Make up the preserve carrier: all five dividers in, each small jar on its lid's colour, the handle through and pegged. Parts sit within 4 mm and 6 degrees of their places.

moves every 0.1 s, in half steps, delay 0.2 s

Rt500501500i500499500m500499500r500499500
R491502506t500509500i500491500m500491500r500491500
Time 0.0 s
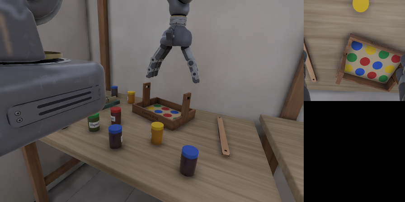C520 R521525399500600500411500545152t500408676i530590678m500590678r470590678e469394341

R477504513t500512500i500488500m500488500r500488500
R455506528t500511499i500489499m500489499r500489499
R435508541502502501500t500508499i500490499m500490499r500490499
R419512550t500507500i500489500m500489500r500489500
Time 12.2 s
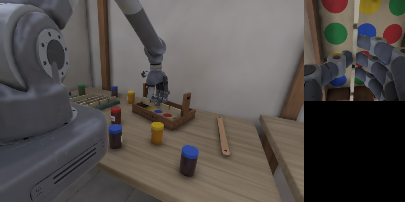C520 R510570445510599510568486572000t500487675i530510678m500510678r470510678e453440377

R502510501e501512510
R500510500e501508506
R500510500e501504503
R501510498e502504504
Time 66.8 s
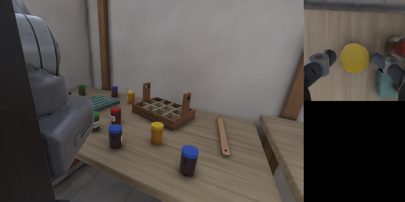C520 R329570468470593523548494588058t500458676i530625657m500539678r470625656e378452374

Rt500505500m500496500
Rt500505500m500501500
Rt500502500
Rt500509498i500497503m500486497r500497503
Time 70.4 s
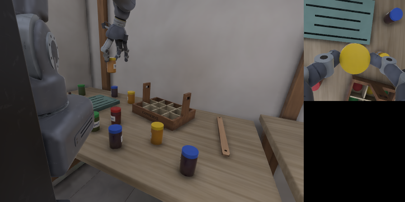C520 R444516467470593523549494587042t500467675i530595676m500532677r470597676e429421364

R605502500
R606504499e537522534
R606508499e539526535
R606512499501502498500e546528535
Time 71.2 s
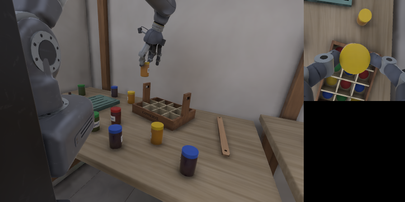C520 R494520466471593523549494587042t500467675i530595676m500532677r470597676e448431379

R519580501e517528525
R506594499e508528527
R498600499e507530529
R498594499e508530527
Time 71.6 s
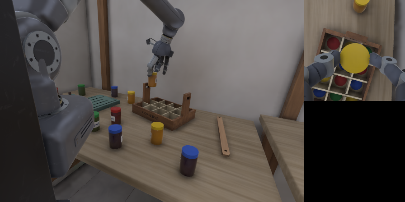C520 R503536466471593523549494587042t500467675i530595676m500532678r470597676e455438386

R498570499e506526521
R499544497e503518514
R499520497
hold
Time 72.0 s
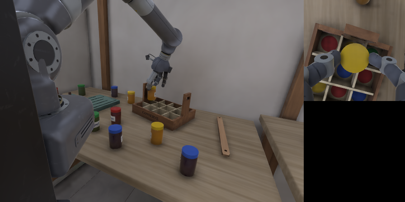C520 R503554466471593523549494587042t500467675i530595676m500532678r470597676e457445392

hold
hold
hold
R501494498505500511500
R502492497509498518500
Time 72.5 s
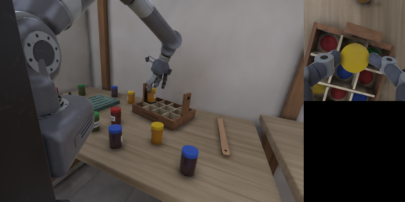C520 R503556466471593523550494587042t500467675i530595676m500532678r470597676e457446392

R505494496507498514500
R500496500
hold
hold
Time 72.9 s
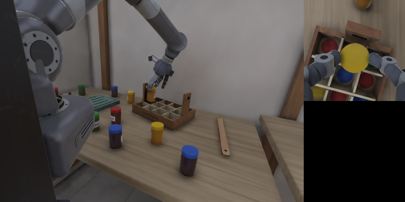C520 R503555466462589527549494587042t500467675i530595676m500532678r470597676e462446391

R500514500
R496532502
R494544501499500497500
R498546499
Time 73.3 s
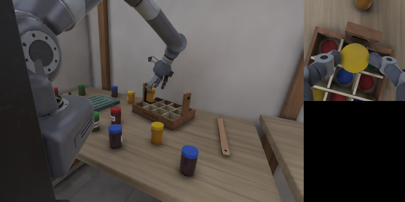C520 R502557466462589527549494587042t500467675i530595676m500532678r470597676e462447392

R500536500
R501526498
R500514500
R498506499
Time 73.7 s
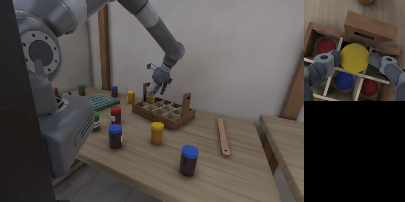C520 R502566466463589527549494587042t500467675i530595676m500532678r470597676e463451394

R500502500
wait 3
R500498500
hold
hold
Rm500462485r500499500
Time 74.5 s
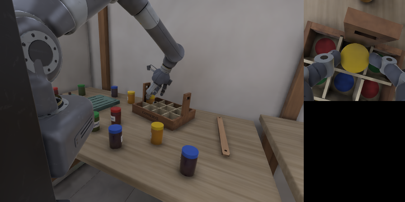C520 R502568466463589527549494587042t500467675i530595676m500532678r470597676e464452395

R500500500500502500500t500515496m500476493
R501502498500506500500t500503499m500496499r500501500
R499502497500506500500t500499500m500501500r500501500
R499502497500504500500t500497500m500502500
R500496500t500496500m500502500
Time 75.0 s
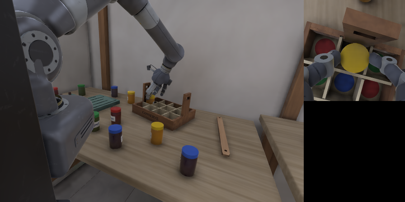C520 R502568466464589527550494586043t500467675i530595676m500533678r470595676e463451395

R500478500t500493500i500505497m500505500r500505497
R500450500t500491500i500516491m500508500r500515491
R498420499i500520488m500506500r500517490
R497402501i500519488r500516489
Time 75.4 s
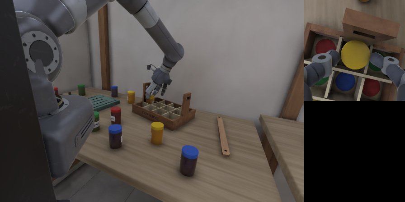C520 R502566466465589528553494585051t500463675i530596676m500537678r470597676e463450394

R493394503502502501500i500515489m500501500r500514489
R483396508501504503500i500509493r500511491
R463408516i500507495e465468477
R442432526499502502500r500504497
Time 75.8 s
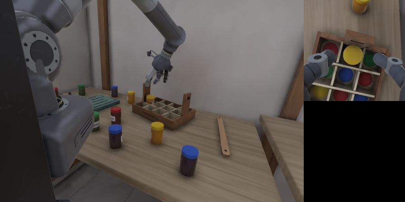C520 R501546466465589530554493584063t500456675i530618662m500542678r470616664e459441387

R421470536499504502500
R409500540500504500500
R402518543502504501500
R402526543502504501500
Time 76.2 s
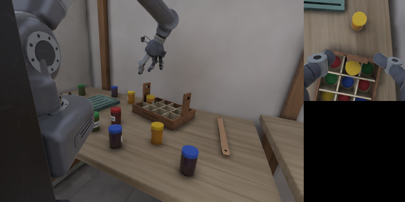C520 R492531471465589530556494583063t500456675i530625657m500542678r470624657e451435383

R403528541502504501500
R402526543502504501500
R400526542502504501500e450514515
R402528543502504501500
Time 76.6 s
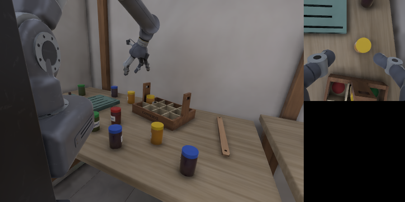C520 R468536481465588532559494581063t500456675i530624657m500542678r470624657e441435385

R401528545500504500500
R402526543502504501500
R400526542502504501500
R402526543502504501500
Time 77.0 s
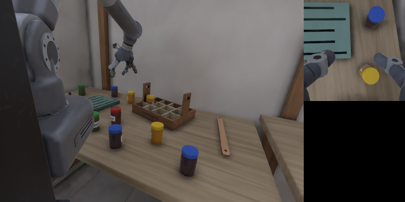C520 R446542491466588533561494579063t500456675i530624657m500542678r470624657e430439388

R404526544502504501500
R402528543502504501500
R402526543502504501500e447538515
R402526543503506499500
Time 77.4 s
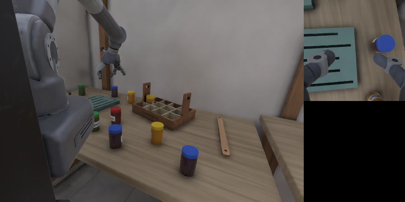C520 R424548501466588534563495577063t500456675i530624657m500542678r470624657e420445392

R402526543503506499500
R402526543503504502500
R402526543503504502500
R405528542502504501500
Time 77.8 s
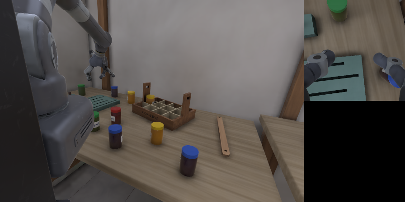C520 R402554511467587536566494575063t500456675i530624657m500542678r470624657e409455396

R409530540502504501500
R421532536503504502500
R447530525
R472524513
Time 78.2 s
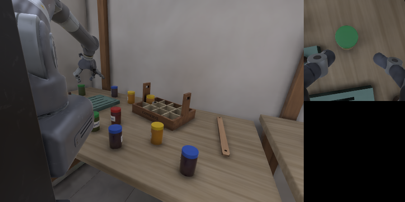C520 R380560520467587537568495573063t500456675i530624657m500542678r470624657e401469401

hold
R501502503
hold
R500500500500502500500
